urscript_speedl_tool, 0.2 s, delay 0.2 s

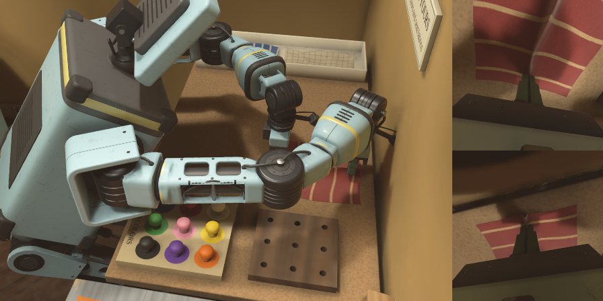R 324 904 914, -1 100 1, -18 1 -98, 2. L 136 908 956, 1 100 0, -19 0 -98, 2. Base. Camera 1730, -1 67 74, 100 1 0

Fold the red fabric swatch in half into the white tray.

speedl(in_tool([-0.005, 0.000, -0.102, 0.00, 0.00, 0.00]), a=5) # right
rq_move(242) # right
speedl(in_tool([0.002, -0.002, -0.105, 0.00, 0.00, 0.00]), a=5) # left
rq_move(242) # left
set_base([0.000, 0.000, 0.00])
